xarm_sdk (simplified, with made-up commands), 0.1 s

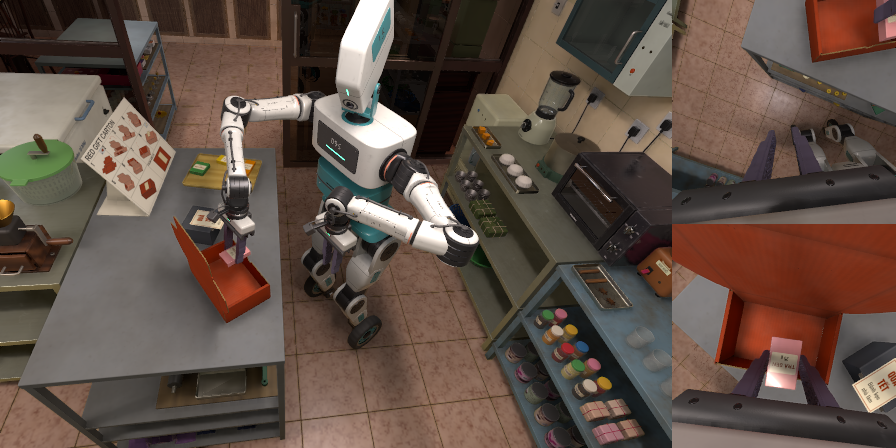R 537 1 124, 17 1 -99, 8 -100 0, 53. L 341 250 185, 0 0 -100, 0 -100 0, 30. Base. Camera 828 751 1073, -49 -50 -71, -78 62 9
right.set_servo_cartesian([537.1, 1.2, 124.0, 179.7, -9.6, 4.4])
right.set_gripper_position(349)
left.set_servo_cartesian([340.7, 249.5, 185.3, 180.0, 0.0, -0.1])
left.set_gripper_position(200)
base.move(0.0, 0.0, 0.0)

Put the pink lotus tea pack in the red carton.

right.set_servo_cartesian([557.2, 48.2, 112.0, 180.0, -10.3, 1.9])
right.set_gripper_position(340)
left.set_servo_cartesian([340.8, 249.6, 185.5, 179.9, 0.0, -0.1])
